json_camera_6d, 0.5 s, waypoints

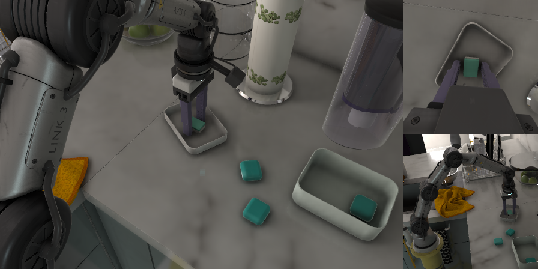R -15 -25 724, -1 66 75, 55 -63 55, 38. Camera 549, 1 -66 -75
{"arm": {"position": [-0.015, -0.025, 0.724], "rotation": [-0.836, -0.418, 0.355, 0.548, -0.626, 0.555], "gripper": 0.038}}

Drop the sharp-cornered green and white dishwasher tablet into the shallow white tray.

{"arm": {"position": [-0.014, -0.067, 0.668], "rotation": [-0.835, -0.419, 0.356, 0.550, -0.627, 0.552], "gripper": 0.078}}
